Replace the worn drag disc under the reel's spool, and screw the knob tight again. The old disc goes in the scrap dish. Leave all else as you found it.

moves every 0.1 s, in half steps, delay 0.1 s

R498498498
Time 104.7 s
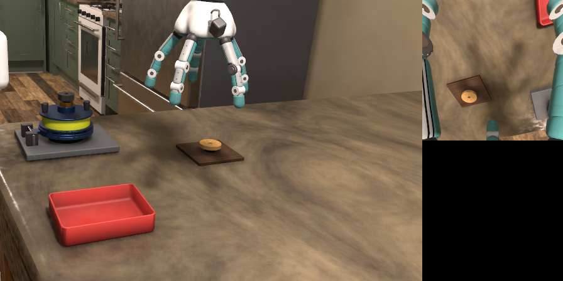C520 R498557456500600500428500569158t500410647i585472647m553573647r447573647l415472647e429425426

Ri502499499l498499499
Ri510497495l490497495
Ri519494489l481494489
Ri518494489l482494489
Ri516495489l484495489
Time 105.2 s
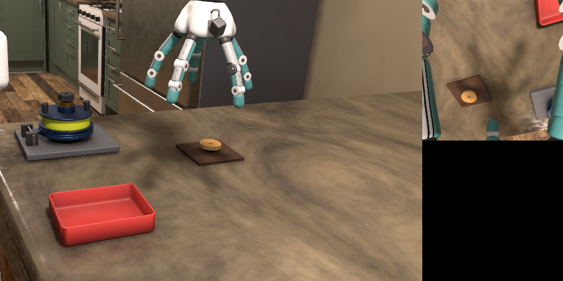C520 R498557456500600500428500569158t500410647i598468640m553573647r447573647l402468640e429425426

Ri512496491l488496491
hold
hold
hold
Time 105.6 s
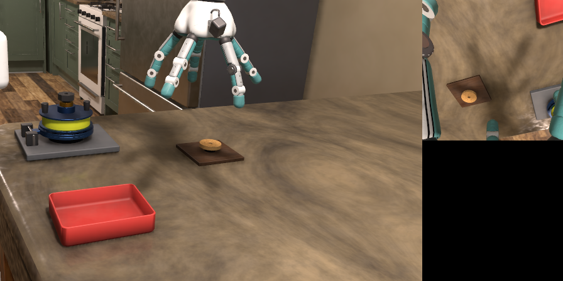C520 R498557456500600500428500569158t500410647i612463629m553573647r447573647l388463629e429425426

B496503500
B487510500
B476518500
B468523500
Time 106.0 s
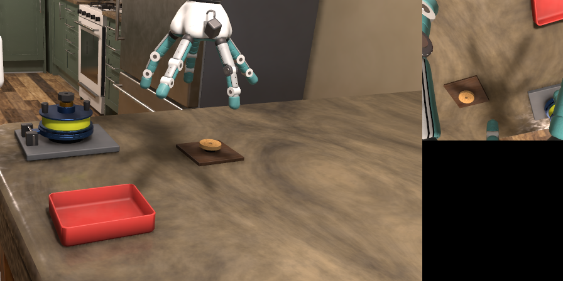C520 R495557456499600500428500569158t500410647i613463629m553573647r447573647l387463629e426425425

B466524501
B472520501
B483512500
hold
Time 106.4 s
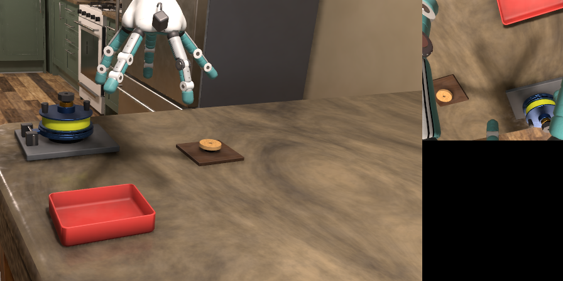C520 R476556453500600500428500569158t500410647i613463629m553573647r447573647l387463629e409425422

R512504500
hold
hold
hold
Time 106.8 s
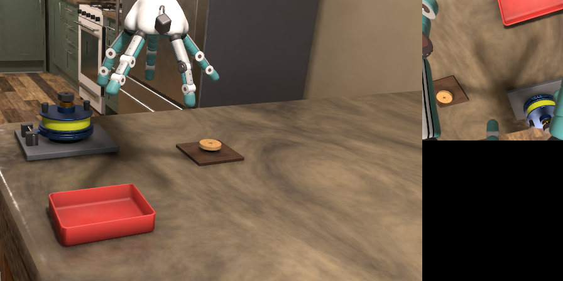C520 R478557453500600500428500569158t500410647i613463629m553573647r447573647l387463629e408425422

hold
hold
hold
R490500508500504500500t500501500m499499500r501499500
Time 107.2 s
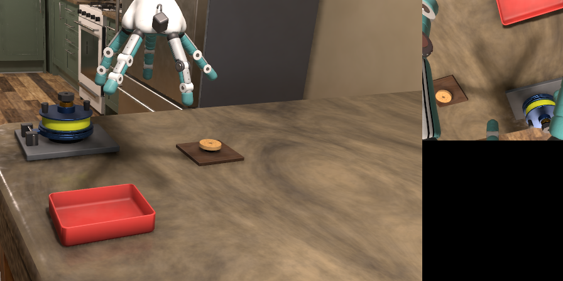C520 R477556453500600500428500569158t500410647i613463629m553573647r447573647l387463629e408425422

R476500520500512500500t500505500m497496500r503496500
R461502537500536500500t500508500m496494500r504494500
R451504549500562500500t500510500m495492500r505492500
R447506551500576500500t500510500m494492500r506492500
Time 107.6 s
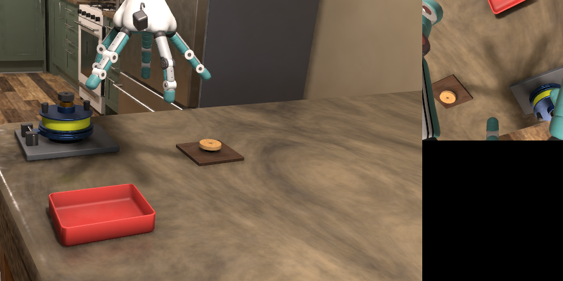C520 R471557459500600500443500582151t500417647i613463629m549567647r451567647l387463629e406425424

R451506547502580500500t500508500m494492500r506492500
R453504545502582500500t500506500m494492500r506492500
R455504545500584500500t500505500m494491500r506491500
R455504545500584500500t500506500m494491500r506491500
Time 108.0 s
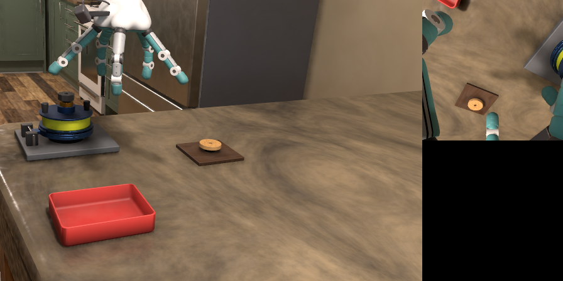C520 R460559470500600500502500600127t500427647i613463629m542557647r458557647l387463629e402424427

R455506543502582500500t500507500m494491500r506491500
R455504543502582500500t500507500m493491500r507491500
R453504543502582502500t500508500m493491500r507491500
R453506545502582502500t500508500m493491500r507491500
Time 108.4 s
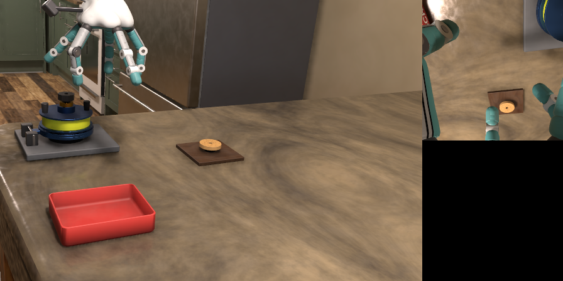C520 R450560481500600499561500579104t500435647i613463629m534547647r466547647l387463629e399424431

R455506545502584500500t500508500m493491500r507491500
R455506545500584500500t500508500m493491500r507491500
R455506543500582500500t500509500m493490500r507490500
R457506543502582500500t500510500m493490500r507490500
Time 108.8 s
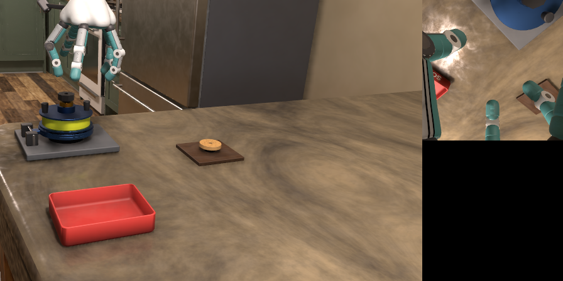C520 R440562492500600499596500527080t500445647i613463629m526536647r474536647l387463629e397425436

R455506545502584500500t500510500m493491500r507491500
R453508545502584502500t500511500m496495500r504495500
R453510545502568500500t500511499m497497499r503497499
R457510543502546500500t500511499
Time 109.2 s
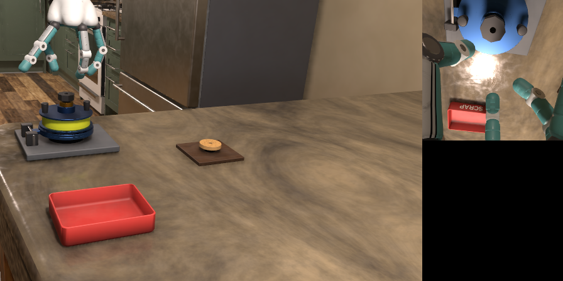C520 R430564502500600500594500466056t500459647i613463629m519527647r481527647l387463629e395427441

R467510529502526502500t500506500
R480508514t500505500m500499500r500499500
R492504506500502500500t500503499m498496499r502496499
Rt500501500m501500500r499500500
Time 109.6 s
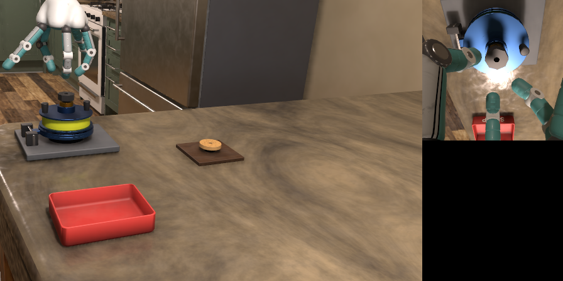C520 R423566509500600500587500450047t500468646i613463629m518525646r482525646l387463629e393429446

Rm501501500r499501500
Rt500500501m501501501r499501501
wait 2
R500498496
R500498494
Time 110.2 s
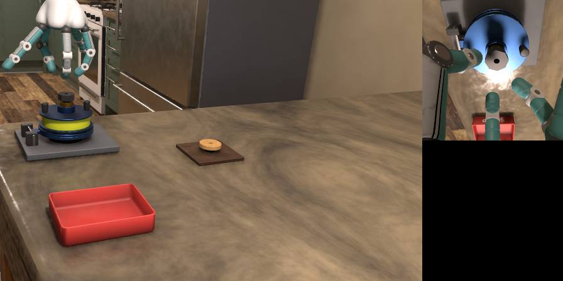C520 R423566509500600500587500450047t500468647i613463629m519526647r481525647l387463629e393429447

hold
hold
R504506496502526500500
R506516496502552500500
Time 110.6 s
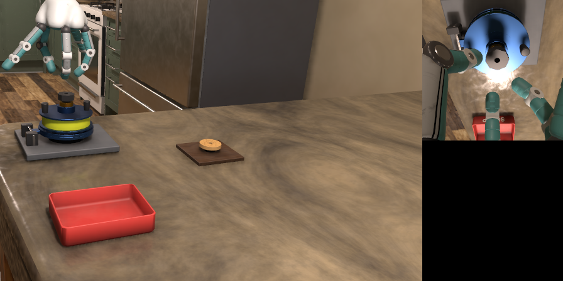C520 R423566509500600500587500450047t500469647i613463629m519525647r481525647l387463629e393429446

R506522496500574500500
R506524496500590500500
R506524496500596500500
R506522496502598500500
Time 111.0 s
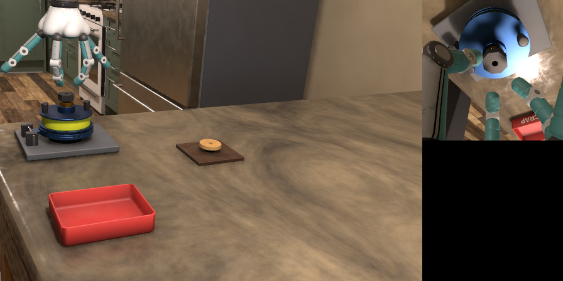C520 R425571508500600500549500413047t500469647i613463629m519525647r481525647l387463629e395431449

R504524496502596500500
R502526496500586500500
R500524496500552500500
R500520496
